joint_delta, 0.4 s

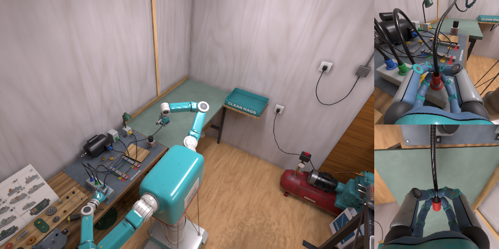R joints 109 103 -87 125 98 -92 93, 379 -422 1060, 23 -20 -95, 62 -73 30, 14, tips 0 -9 122, 9 0 121, 0 18 124, -17 0 124. L joints 17 79 -28 120 -28 30 -127, 413 224 954, 33 -92 -21, -61 -38 70, 14, tips 0 9 122, 10 0 121, 0 -18 124, -17 0 124. Torso joints 384. Base. Camera -421 681 2226, 35 -67 -65, -87 -49 4

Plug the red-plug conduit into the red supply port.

R500499500499500500500486t500521486i472500477m500463474r537500473 L493487497491494504489487t500479485i470500477m500537473r538500471 B500500500
